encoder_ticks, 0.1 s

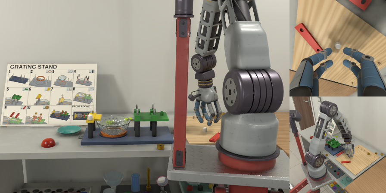R joints -17 24 133 -26 21 0, 679 85 898, 11 -13 -99, 75 66 0, 28, tips 19 -22 147, 18 22 146, -18 22 147, -18 -22 147. Torso joints 428. Base. Camera -589 170 1281, 96 14 -22, 15 -99 0
1851,2327,3559,1748,2285,2053,28,19,-22,147,18,22,146,-18,22,147,-18,-22,147,428,0,0,2048

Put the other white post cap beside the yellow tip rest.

1851,2340,3559,1731,2272,2070,28,18,-22,147,18,22,147,-18,22,147,-18,-22,147,428,0,0,2048
